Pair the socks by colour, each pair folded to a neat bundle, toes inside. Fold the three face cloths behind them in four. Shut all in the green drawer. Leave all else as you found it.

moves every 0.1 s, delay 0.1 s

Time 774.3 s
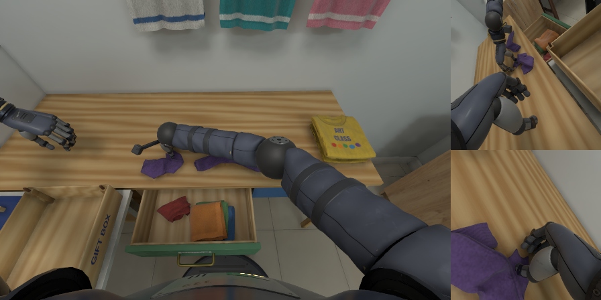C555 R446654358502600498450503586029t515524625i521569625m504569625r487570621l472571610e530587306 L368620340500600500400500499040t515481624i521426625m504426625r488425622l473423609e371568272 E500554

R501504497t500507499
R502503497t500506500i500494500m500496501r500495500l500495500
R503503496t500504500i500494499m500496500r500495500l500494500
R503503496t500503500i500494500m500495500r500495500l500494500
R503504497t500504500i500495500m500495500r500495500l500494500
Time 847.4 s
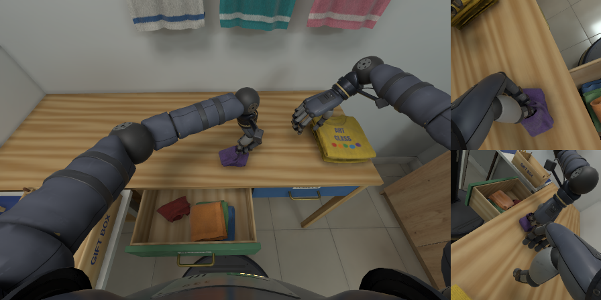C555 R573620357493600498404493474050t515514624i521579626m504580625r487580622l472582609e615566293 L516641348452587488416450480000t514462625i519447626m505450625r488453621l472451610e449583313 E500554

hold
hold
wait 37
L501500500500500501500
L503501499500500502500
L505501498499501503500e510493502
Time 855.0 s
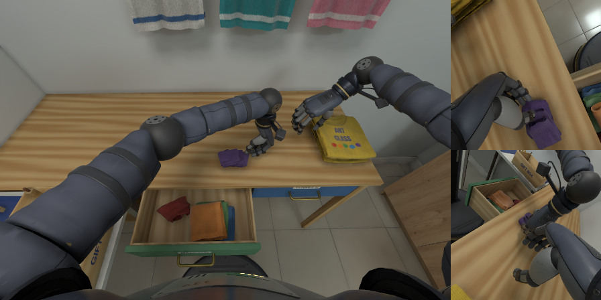C555 R573620357493600498404493474050t515514624i521579626m504580625r487580622l472582609e616565293 L526642349442580486422440482017t515469624i521437625m504437625r488437622l473435610e469577312 E500554

L507493501
L506492501501500498500
L506492502
L506492502500500498500
L505493501500500498500
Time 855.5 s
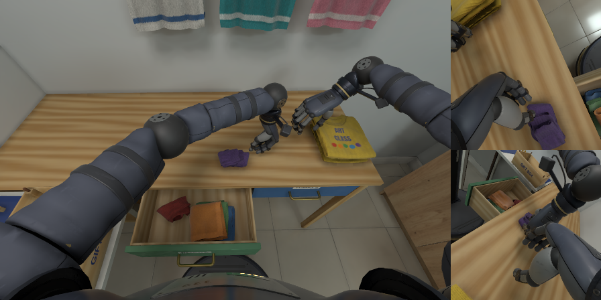C555 R573620357493600498404493474050t515514624i521579626m504580625r487580622l472582609e616565293 L530638349444582487420442481017t515469624i521437625m504437625r488437622l473435610e471575312 E500554

L503495501501500498500
L502497500
L501498500
hold
hold
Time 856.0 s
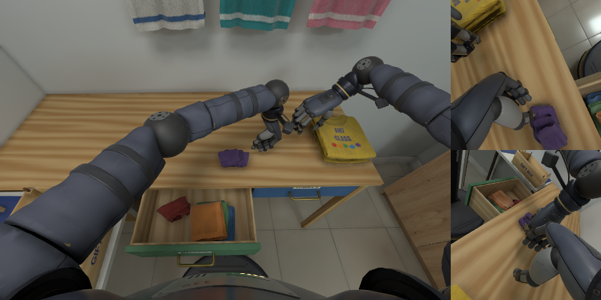C555 R573620357493600498404493474050t515514624i521579626m504580625r487580622l472582609e616565293 L531636350445583488419444481017t515469624i521437625m504437625r488437622l473435610e471574312 E500554

hold
R495501498t500496500i500503500m500503500r500503500l500503500 L497493499500500497500t500509500i500491501m500491500r500491500l500492500
R490501497500501500500 L493485499501500493500t500512500i500489501m500488500r500488500l500490500
R485502496500502500500 L488476499503500489500t500510500i500491500l500491500e459493513
R482503495500503500500t500499500m500501500l500501500 L485471498503501487500m500496500l500495499e452491511
R481503494500503500500 L480470497502501486500
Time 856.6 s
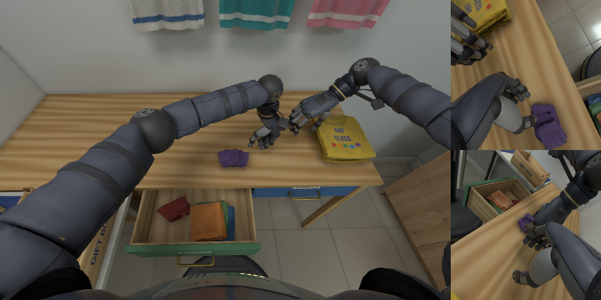C555 R568621356493600498403493476056t515511624i521582626m504582625r487583622l472585609e616565292 L528629349455589490413454480039t515480624i521427625m504426625r488426622l473425610e455572316 E500554

R482503494500503500500 L475473496502501487500
R482503495500503500500 L467481497502501490500l500499500
R481503495501503500500 L461489497501501493500
R480503496501503500500 L458495497500501495500
R481504496500503501500 L458497496500501496500
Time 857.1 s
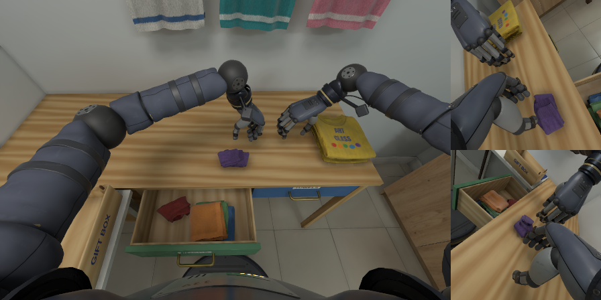C555 R558623353493600499402493481057t515510624i521582626m504583625r487583622l472585609e616567292 L513619348473596495406473480040t515481624i521426625m504426625r488425622l473423609e428574315 E500554

R481504496500503501500 L459498496500501497500
R481503495500503500500e498499502 L459498497500501497500e460499487
R481503495500502500500e498498503 L458498497500501497500
R481503496500502500500 L458498497500501497500
R481504496500503500500 L458498496500501497500
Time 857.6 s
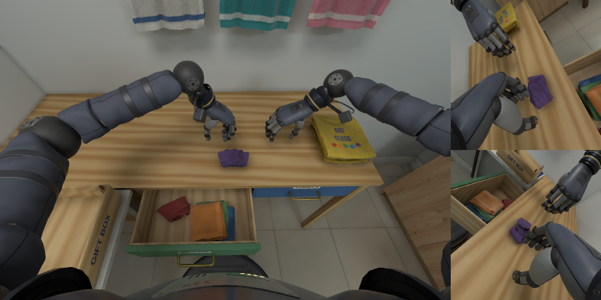C555 R548625351493600499401493486057t515510624i521582626m504583625r487583622l472585609e615567293 L490617346479598496404479482040t515481624i521426625m504426625r488425622l473423609e407575307 E500554

R482504496500503501500 L458498496500501497500
R482504496500502501500 L458498497500501497500
R481503496500502500500 L459498497500501497500
R481503496500503500500 L459498497500501497500
R481504496500503500500 L458498496500502497500
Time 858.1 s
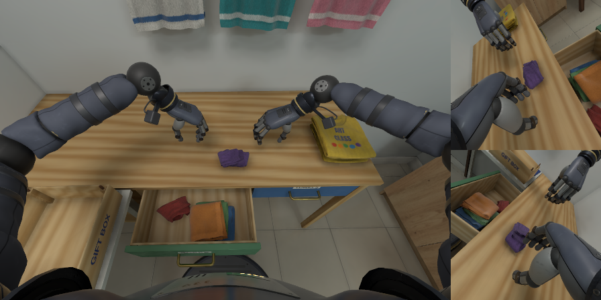C555 R538627349493600499401493491057t515510624i521582626m504583625r487583622l472585609e613569295 L469616345485599497402485484040t515481624i521426625m504426625r488425622l473423609e389575294 E500554

R481504496500502500500 L458498497500502497500
R481503497500502500500e494500505 L459498497500501497500
R481503497501503501500e495498505 L458498497500501497500
R482504497501503501500 L458498497501501497500
R482506496500502500500 L458498496501501497500
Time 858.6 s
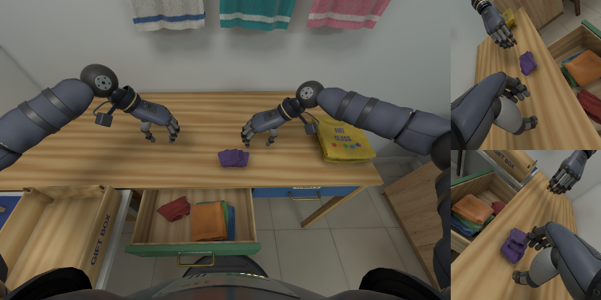C555 R528629348492600500400492496057t515510624i521582626m504583625r487583622l472585609e610569297 L446615343491600498401491486040t515481624i521426625m504426625r488425622l473423609e377572281 E500554

R482507496500502500500 L459498496500501497500e484490477
R484510497500502500500 L459498497500501497500
R486512498 L459498498500501497500
R491514499500501500500 L462499497500501497500
R494514499 L466499497500501497500
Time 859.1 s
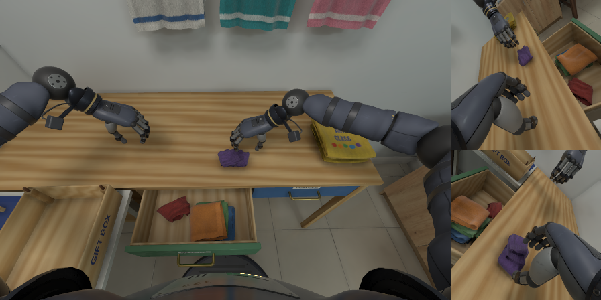C555 R519634346492600500400492499057t515510624i521582626m504583625r487583622l472585609e606572300 L425614342497600499401497488040t515481624i521426625m504426625r488425622l473423609e370568270 E500554

R497512499 L474499498
R498509500 L481499499500500499500
L490499499
hold
hold
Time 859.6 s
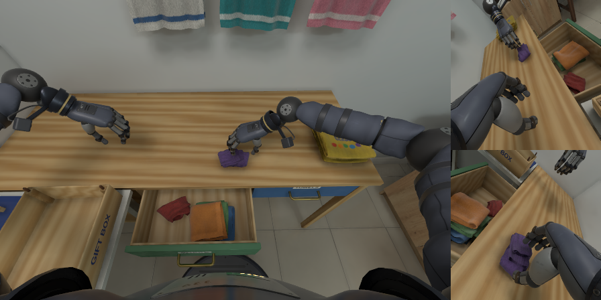C555 R518639346493600500400493499057t515510624i521582626m504583625r487583622l472585609e604574300 L414614341500600500401500489040t515481624i521426625m504426625r488425622l473423609e369567266 E500554

hold
hold
R500503500
R500507500
R500510499
R500511499
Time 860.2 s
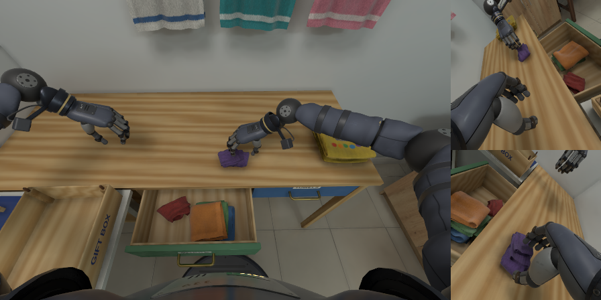C555 R518641346492600500400492499057t515510624i521582626m504583625r487583622l472585609e604576300 L414614341500600500401500489040t515481624i521426625m504426625r488425622l473423609e369567267 E500554

R500513500
R500513500 L500500500
R501513500
R501512500
R500512500500500501500e498504500
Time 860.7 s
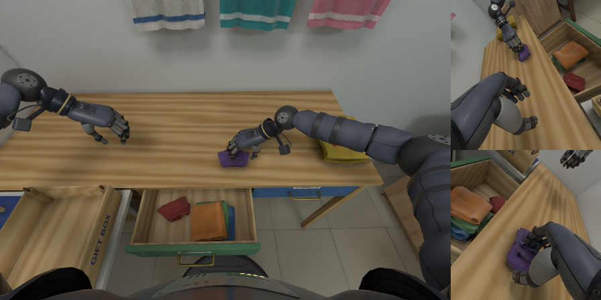C555 R518648346492600500400492499057t515510624i521582626m504583625r487583622l472585609e603579299 L414614341500600500401500489040t515481624i521426625m504426625r488425622l473423609e369567267 E500554

R500511500
R500508500
R500506500
hold
hold
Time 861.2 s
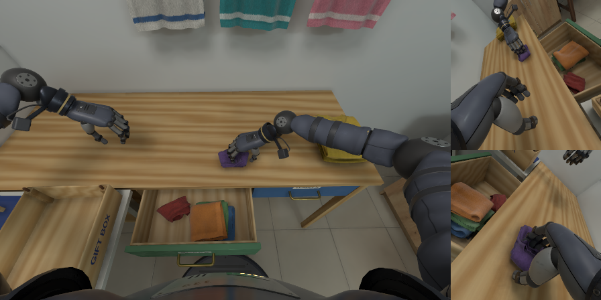C555 R518651346491600500400491499057t515510624i521582626m504582625r487583622l472585609e602581300 L414614341500600500401500489040t515481624i521426625m504426625r488425622l473423609e369567267 E500554

hold
Ri500501500m500501500
R500502500
hold
R500502500
hold
R500502500m500500501
hold
R500502500
hold
Ri500499499
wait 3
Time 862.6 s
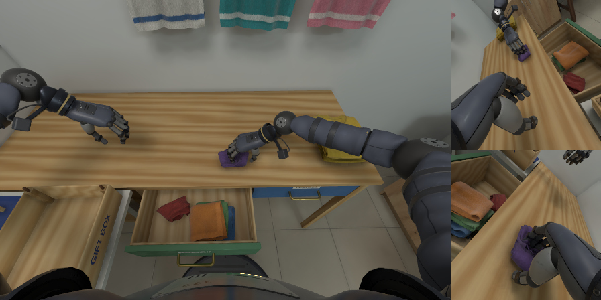C555 R518652346491600500400491499057t515510624i521583625m504583625r487583622l472585609e602581299 L414614341500600500401500489040t515481624i521426625m504426625r488425622l473423609e369567267 E500554

Ri500500501m500501500
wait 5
R500502500t500506500i500495500m500495500r500495500l500494500
R498502500
R497502500i500495500m500495500r500495500l500495500
R498503500t500504500i500495500m500495500r500495500l500494500
R498503500t500504500i500495500m500496500r500495500l500494500
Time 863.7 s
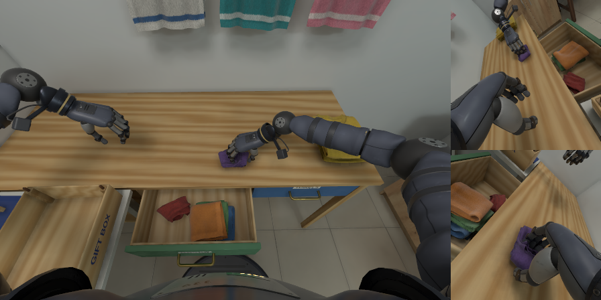C555 R517652346491600500400491499047t515516624i521578625m504578625r487578622l472579609e601581300 L414614341500600500401500489040t515481624i521426625m504426625r488425622l473423609e369567267 E500554

R498502499i500495500m500496500r500495500l500495500
R498503499t500504500i500495500m500496500r500495500l500495500
R497503500t500504500i500495500m500496501r500495500l500495500
R497503500t500504500i500495500m500496501r500495500l500495500
R498503500t500504500i500495500m500496501r500495500l500495500
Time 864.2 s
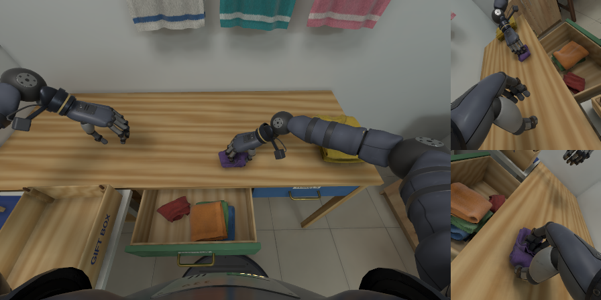C555 R515652346491600500400491499035t515521624i521571625m504572625r487570622l472570609e600582301 L414614341500600500401500489040t515481624i521426625m504426625r488425622l473423609e369567267 E500554

R498503500t500504500i500495500m500496500r500495500l500495500
R498504500t500504500i500494500m500496500r500495500l501495500
R498504499t500505500i500494500m500496500r500494500l501495500
R498503499t500505500i500494500m500496501r500494500l500495500
R498503500t500505500i500494500m500497501r500494500l500495500
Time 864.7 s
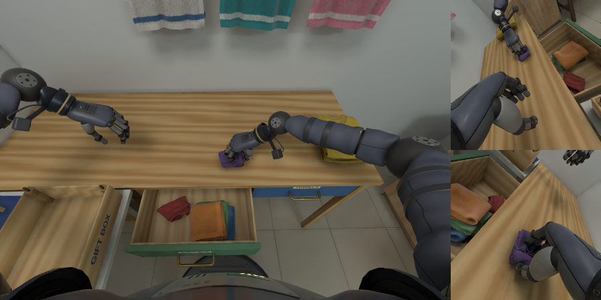C555 R513652346491600500400491499024t515526625i521564626m504565625r487562622l473562609e599582301 L414614341500600500401500489040t515481624i521426625m504426625r488425622l473423609e369567267 E500554

R498504500t500506500i500493500m500496501r500494500l500495500
R498504500t500507499i500493499m500496500r500494499l500495500
R498504500t500508499i500492499m500496500r500493499l500495500
R498504500t500503499i500492499m500496500r500494500l500495500
Ri500498499m500496500r500494500l500495500
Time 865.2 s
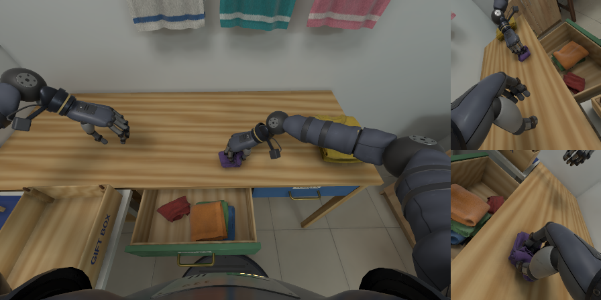C555 R512651347491600500400491499014t515529625i521558626m504559625r487554622l472554609e598582302 L414614341500600500401500489040t515481624i521426625m504426625r488425622l473423609e369567267 E500554

R500504499m500496500r501494499l500496500
R500504499m500496500
Rm500496500
R501503500t501509498i500497499m500499500r500502500l500503500
Rt502520494i499492497m500497498
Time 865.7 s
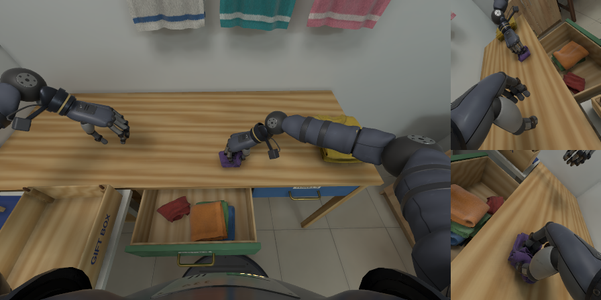C555 R511651346491600500400491499014t515527625i521557625m504555625r488549622l472549609e597582302 L414614341500600500401500489040t515481624i521426625m504426625r488425622l473423609e369567267 E500554

Rt503530490i499486495m500494497
Rt503532488i499484494m500493497
hold
Rt503530487i498484493m501491496r500498499
Rl500499500
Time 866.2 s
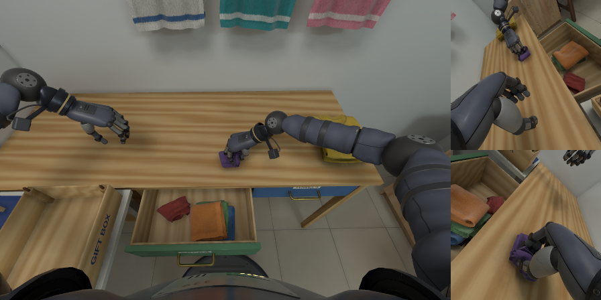C555 R511651346491600500400491499008t515533624i521556625m504556625r487552622l472552609e597582302 L414614341500600500401500489040t515481624i521426625m504426625r488425622l473423609e369567267 E500554

Ri498483493
hold
Rt504530487r501498500
Rm501490496
Rr500497499
hold
Rt503531487l501499500
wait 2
R500498500500500500500
R500495499
R500490499499500501500
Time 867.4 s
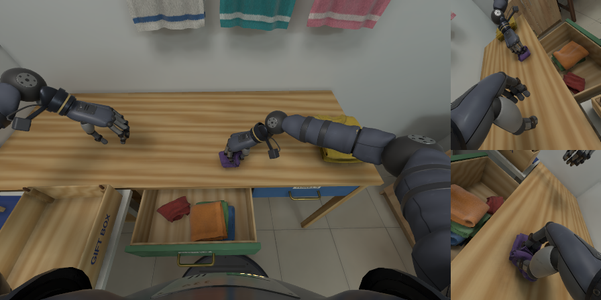C555 R511650346491600501400491499007t515533624i522556626m505557625r487551622l473550609e598581302 L414614341500600500401500489040t515481624i521426625m504426625r488425622l473423609e369567267 E500554

R499485499499501502500
R499482499500501502500m500489496
R499482499500500502500
R499483499500500502500i498482493
R498483500500500502500
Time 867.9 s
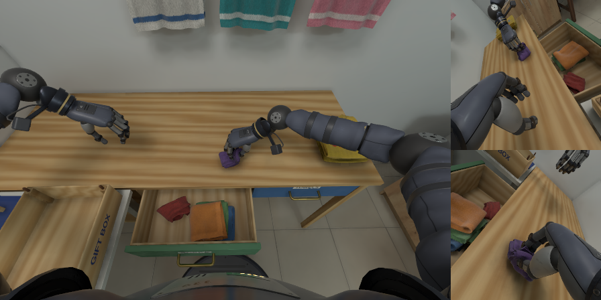C555 R511643346488599500401488500007t515534624i522555626m504556626r487551622l473550609e601578301 L414614341500600500401500489040t515481624i521426625m504426625r488425622l473423609e369567267 E500554

R499483500500500502500t503531487m500489495r501497499l500499500
R499482500499500502500t503532487m500488495
R499484499499500502500r501496499e504490501
R499486499500500502500l500499500e503492501
R499489499t504533486i493484493
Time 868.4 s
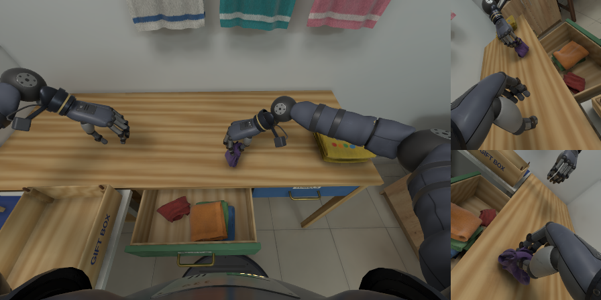C555 R510634346484599500401484500006t515533625i527553626m503556627r487550622l473550609e602575301 L414614341500600500401500489040t515481624i521426625m504426625r488425622l473423609e369567267 E500554

R499492499m502488494
hold
hold
hold
hold
hold
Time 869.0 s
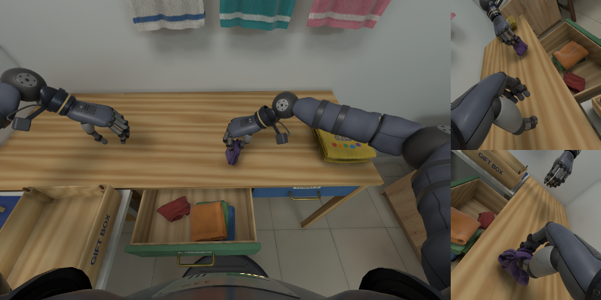C555 R509631345484599500401484500006t515533625i525554626m505556627r487549622l473549609e603574301 L414614341500600500401500489040t515481624i521426625m504426625r488425622l473423609e369567267 E500554

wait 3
R495498496
R488497491500500501500
R481496486
R477495482
R475494481
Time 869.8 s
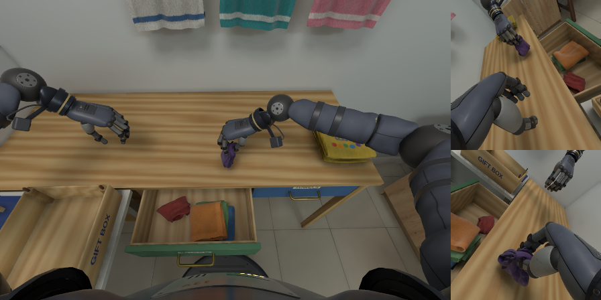C555 R502629340483599500401483500006t515533625i525554626m505556627r487549622l473549609e601574303 L414614341500600500401500489040t515481624i521426625m504426625r488425622l473423609e369567267 E500554

R475495481
R475496481500500501500e489495508
R475497480e488496508
R475498480e488496508
R476500480500500501500e486498508
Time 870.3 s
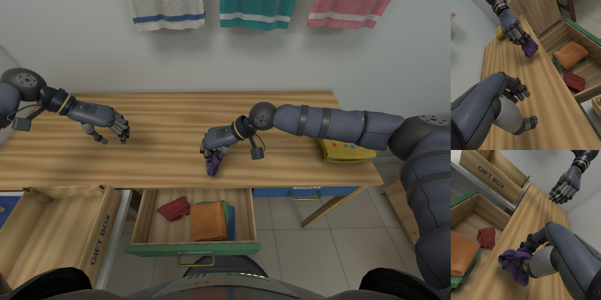C555 R489628330482598500402482500006t515534625i525554626m505556627r487549622l473549609e595572307 L414614341500600500401500489040t515481624i521426625m504426625r488425622l473423609e369567267 E500554

R476500480500500502500
R476500479
R477501479500500501500
R477501479500500501500
R476502479500500502500
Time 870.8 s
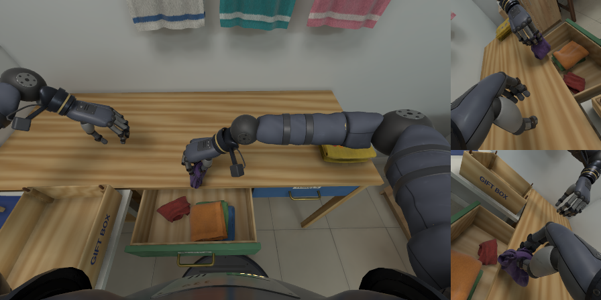C555 R476628319480598500402480500006t515534625i525554626m505556627r487549622l473549609e587572311 L414614341500600500401500489040t515481624i521426625m504426625r488425622l473423609e369567267 E500554

R476502479
R476502479i495482492
R477502479500500501500
R477502480500500502500
R477502480500500502500
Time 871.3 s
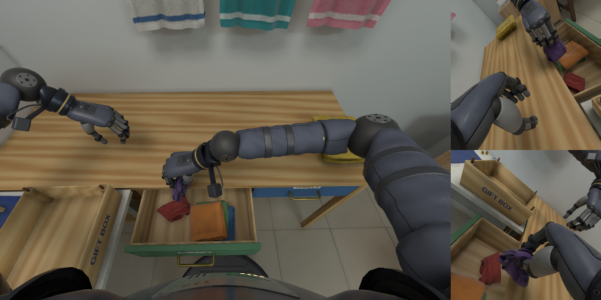C555 R463629308477597500403477500006t515534625i522555626m505556627r487549622l473549609e577578312 L414614341500600500401500489040t515481624i521426625m504426625r488425622l473423609e369567267 E500554

R476502479
R477504478500500502500
R477506479
R478509480500500502500
R480511480
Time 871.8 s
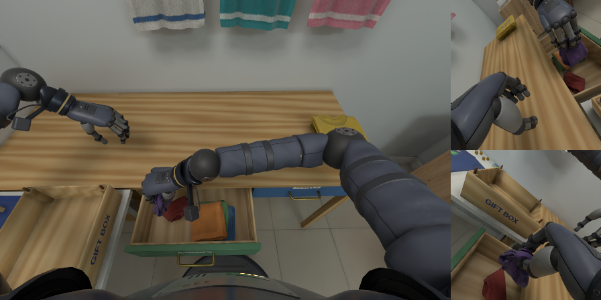C555 R450632297474597499403474500006t515534625i522555626m505556627r487549622l473549609e565588310 L414614341500600500401500489040t515481624i521426625m504426625r488425622l473423609e369567267 E500554

R481514480501500502500
R483518482
R486523484500500501500
R490526489e490517489
R493529492500500501500e493516489
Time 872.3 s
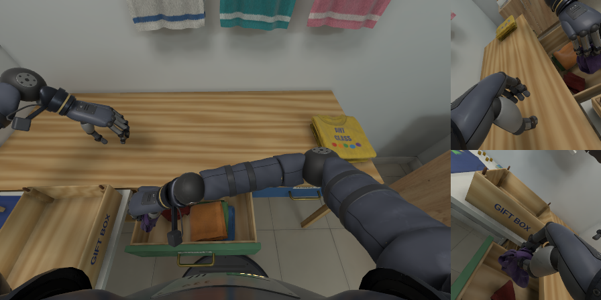C555 R442642289473596500404473499006t515534625i522555626m505556627r487549622l473549609e557598304 L414614341500600500401500489040t515481624i521426625m504426625r488425622l473423609e369567267 E500554

R496531496e496515489
R498531498e498514489
R499531499e498513489
R499531499e498512490
R500529499e497510491
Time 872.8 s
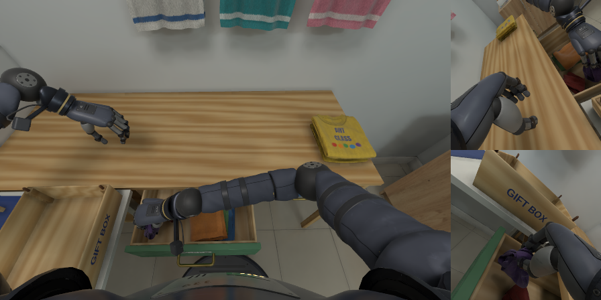C555 R440659287472596500404472499006t515534625i522555626m505556627r487549622l473549609e555605299 L414614341500600500401500489040t515481624i521426625m504426625r488425622l473423609e369567267 E500554

R500525499e497509492
R500520500e498507493
R500514500e498505495
R500507500e499502498
hold
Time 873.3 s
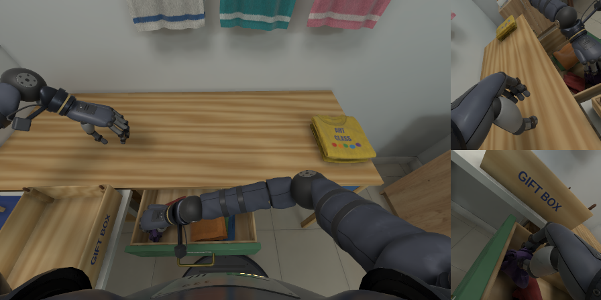C555 R440669287472596500404472499006t515534625i522555626m505556627r487549622l473549609e553608296 L414614341500600500401500489040t515481624i521426625m504426625r488425622l473423609e369567267 E500554

hold
hold
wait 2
R500503500
R500506500
R500510499500501500500
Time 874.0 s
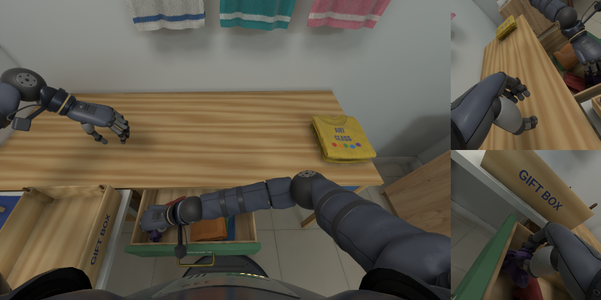C555 R440670287472596500404472499006t515534625i522555626m505556627r487549622l473549609e553609296 L414614341500600500401500489040t515481624i521426625m504426625r488425622l473423609e369567267 E500554

R500513499
R501513500
R503513500500500499500
R505513500500500498500
R506512500500500497500
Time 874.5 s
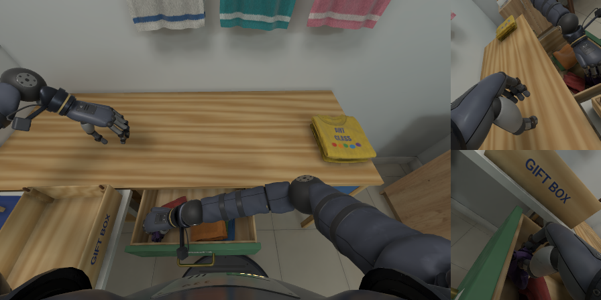C555 R441676287473596500404473500006t515534625i522555626m505556627r487549622l473549609e552611294 L414614341500600500401500489040t515481624i521426625m504426625r488425622l473423609e369567267 E500554

R507511500500500497500
R508511500500500497500
R509511500500500496500
R509510500500500496500
R508509500
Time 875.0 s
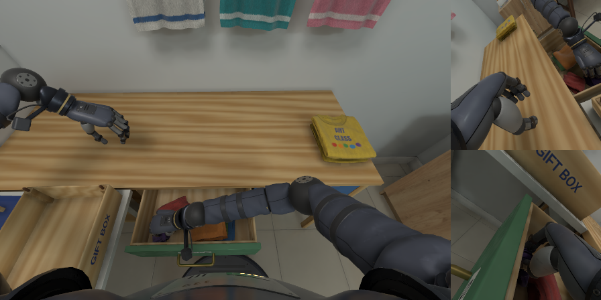C555 R445682287479598500402479500006t515534625i522555626m505556627r487549622l473549609e553611294 L414614341500600500401500489040t515481624i521426625m504426625r488425622l473423609e369567267 E500554

R507508500500500498500
R505506500500500498500
R504504500
R502503500500500499500
R501501500
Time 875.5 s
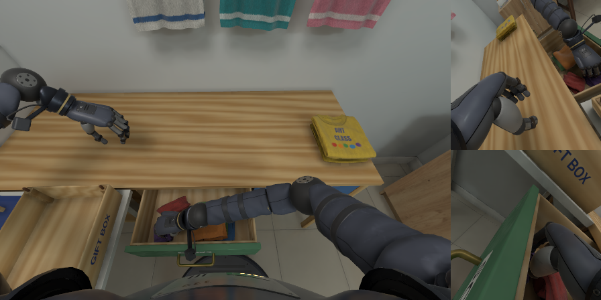C555 R448686287482598500402482500006t515534625i522555626m505556627r487549622l473549609e553611293 L414614341500600500401500489040t515481624i521426625m504426625r488425622l473423609e369567267 E500554

hold
hold
Rt504533486
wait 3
R501501500
R501503500500500499500
R502505500500501498500
R502505500501501497500
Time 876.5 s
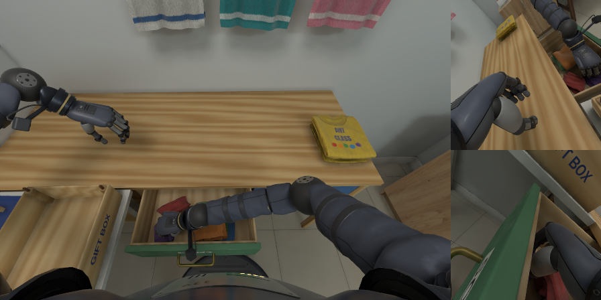C555 R449687287483599500401483500006t515534625i522555626m505556627r487549622l473549609e553611293 L414614341500600500401500489040t515481624i521426625m504426625r488425622l473423609e369567267 E500554

R502506500500500497500
R502505501500500498500
R502505501500500498500
hold
hold
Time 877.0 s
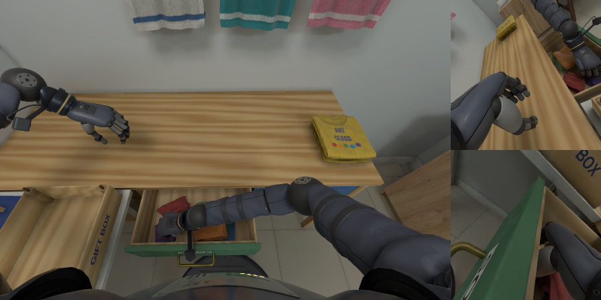C555 R449689287487599500401487500006t515534625i522554626m505556626r487549622l473549609e552611293 L414614341500600500401500489040t515481624i521426625m504426625r488425622l473423609e369567267 E500554

hold
Rt503527489i498486494m499492496r500501500l499503501
R502502500500500499500t502508496i499503499m499506499r500511501l497515502
R503502500t501487500i500518500m499516500r498529502l499527501
R504501500500500498500t501479500i500521500m500520499r500530500l501524499
R504500500t500478500i500518499m501517499r501518497
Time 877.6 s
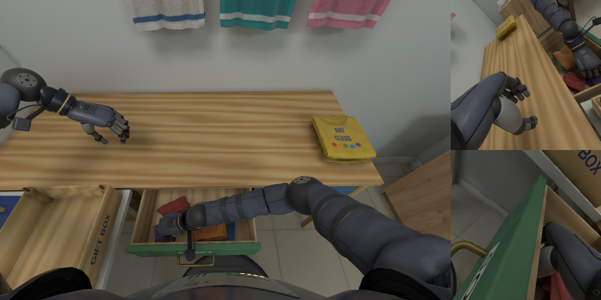C555 R450690287489599500401489500023t515528624i521566626m504567626r486569624l470569611e552611294 L414614341500600500401500489040t515481624i521426625m504426625r488425622l473423609e369567267 E500554

R503500500500500499500t500488500i500516498m501514499r502506497l502508498
R503500500500500498500t500497500i500506499m500505500r501500499l501505499
R502500500t500501500i500501500m499500500
R502500500500500499500t500502500i500497501m500497500
R503500500500500499500m500498500
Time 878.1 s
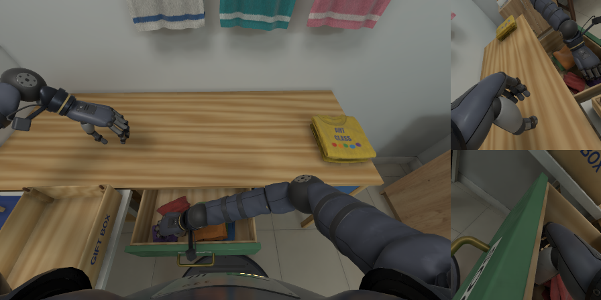C555 R452690287491600500400491500053t515513624i521581625m504581625r488580622l473581609e552610294 L414614341500600500401500489040t515481624i521426625m504426625r488425622l473423609e369567267 E500554

R503499500500500498500
R503500500
R503500500500500499500
R503500500500500499500
R503500500500500498500
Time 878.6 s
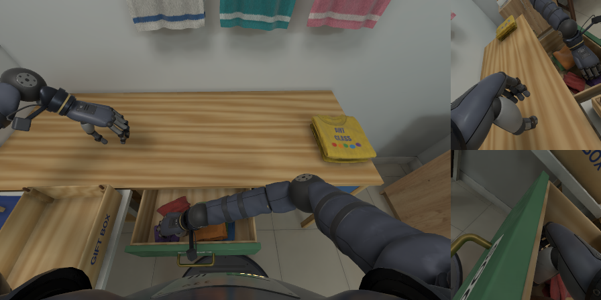C555 R454690287494600500400494500051t515514624i521580626m504580625r488580622l473581609e553610295 L414614341500600500401500489040t515481624i521426625m504426625r488425622l473423609e369567267 E500554

R503500500
R503500500500499499500
R503500500500499499500m500499500
R502500500500500499500
hold
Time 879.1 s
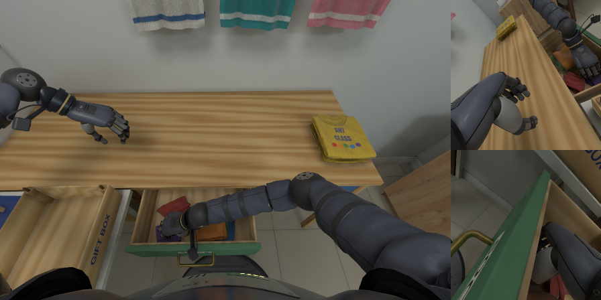C555 R455690287496600500400496499051t515514624i521580626m504580625r488580622l473581609e553609296 L414614341500600500401500489040t515481624i521426625m504426625r488425622l473423609e369567267 E500554

hold
hold
R501496500i500499500
R501491500500500499500
R500485501
R500482501e503491508
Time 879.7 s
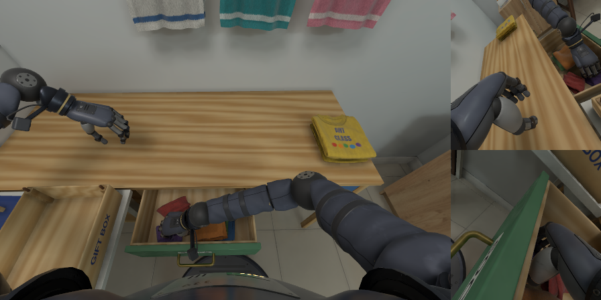C555 R455687287497600500400497499050t515514624i521579626m504579625r488580622l473581609e554608297 L414614341500600500401500489040t515481624i521426625m504426625r488425622l473423609e369567267 E500554

R500481501e504490509
R501481500
R501480501
R501481501500500501500
R501481502
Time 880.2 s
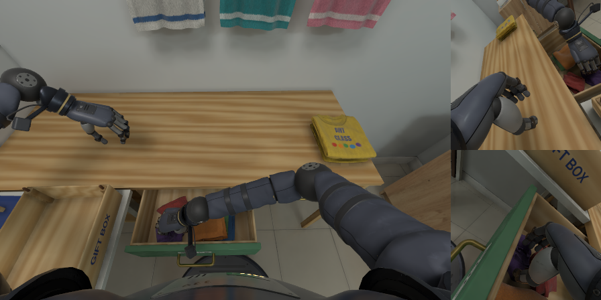C555 R456677288497600500400497499050t515514624i521579626m504579625r488580622l473581609e557604300 L414614341500600500401500489040t515481624i521426625m504426625r488425622l473423609e369567267 E500554

R501481502
R501481502
R501481502500500501500
R501480502
R502481502
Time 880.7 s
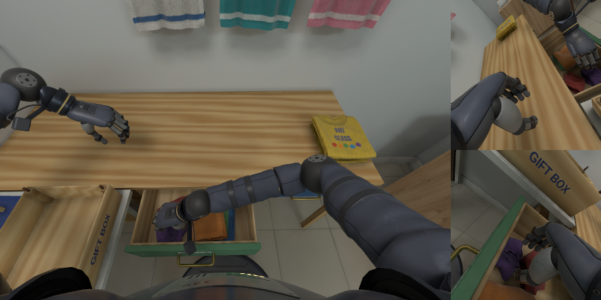C555 R456667289495600500400495500050t515514624i521579626m504579625r488580622l473581609e559600303 L414614341500600500401500489040t515481624i521426625m504426625r488425622l473423609e369567267 E500554

R502481502
R501481502499500501500
R501482502e503489507
R501485501e502490506
R501488501e501493504
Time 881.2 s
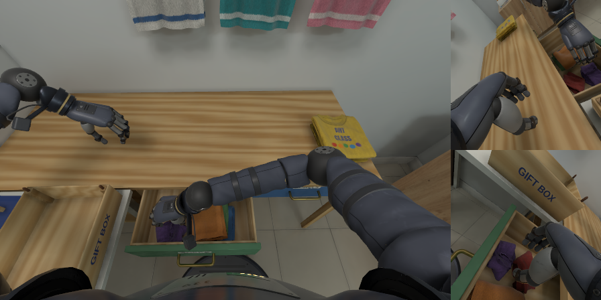C555 R457657290494600500400494500050t515514624i521579626m504579625r488580622l473581609e561595307 L414614341500600500401500489040t515481624i521426625m504426625r488425622l473423609e369567267 E500554

R500491501e501495503
R500495500e501497502
R500498500500500501500e501499501
hold
hold
